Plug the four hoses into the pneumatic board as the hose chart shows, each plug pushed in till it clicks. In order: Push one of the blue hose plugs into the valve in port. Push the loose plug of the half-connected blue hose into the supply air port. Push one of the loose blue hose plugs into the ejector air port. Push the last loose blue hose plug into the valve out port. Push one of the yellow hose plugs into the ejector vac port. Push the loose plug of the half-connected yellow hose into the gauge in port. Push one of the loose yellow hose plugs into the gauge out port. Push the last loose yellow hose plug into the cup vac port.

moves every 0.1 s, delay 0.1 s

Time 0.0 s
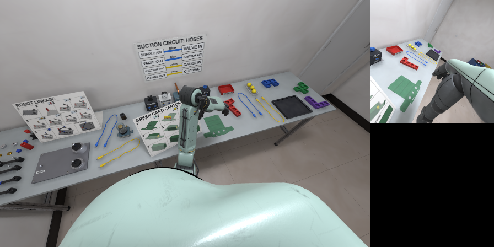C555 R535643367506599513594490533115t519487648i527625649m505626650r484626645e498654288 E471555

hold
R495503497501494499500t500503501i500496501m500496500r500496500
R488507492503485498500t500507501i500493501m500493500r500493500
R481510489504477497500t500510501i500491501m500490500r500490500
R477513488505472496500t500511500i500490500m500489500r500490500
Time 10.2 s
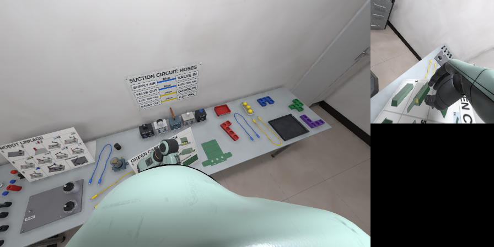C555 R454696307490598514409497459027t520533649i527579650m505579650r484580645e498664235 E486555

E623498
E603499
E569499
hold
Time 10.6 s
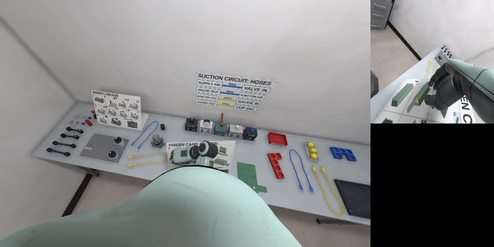C555 R497696320499598517400497509027t520533649i527579650m505579650r484580645e499664235 E516555

hold
hold
hold
hold
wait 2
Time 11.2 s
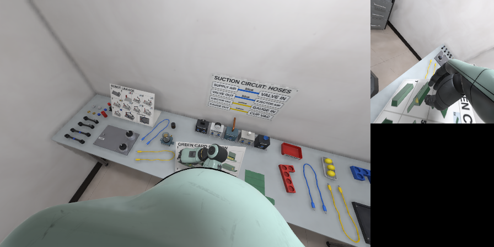C555 R504696319500598517402497517027t520533649i527579650m505579650r484580645e500664235 E520555

Rt500498501i500504501m500499499
Rt499488503i498516503m501488490r500493496
Rt499472502i495531502m501477471r501474479
Rt500462499i494535499m502477454r502469458
Rt501466496i495529495m501487455r503478444
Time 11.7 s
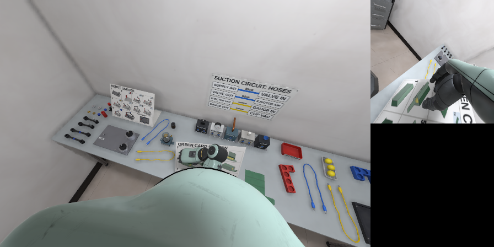C555 R504696319500598517402497517048t519514651i524603653m507560629r484561632e500664235 E520555

Rm501496474r502493458
Rr501499482
Ri499506498m500500495r500501494
Rr500501497
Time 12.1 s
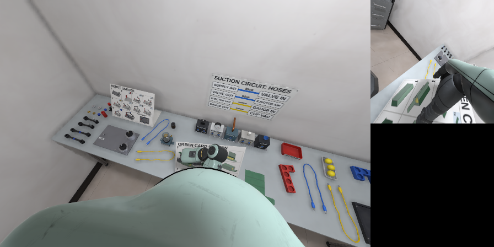C555 R504696319500598517402497517079t520487647i520619650m507552594r487547583e499664235 E520555

hold
hold
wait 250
R489496505500499500500t500508501i500496501
R476491510500497500500t500511501i500493501
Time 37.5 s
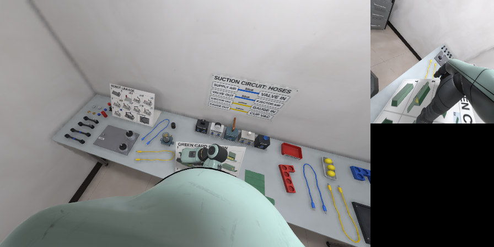C555 R504696319500598517402497517082t520487647i520623649m507552590r487548580e500664235 E520555

R465488513500496501500t500513501i500491500
R457486515501495502500t500511500i500493499
R450486514502496503500t500511500
R447488513503497504500t500510499i500495499
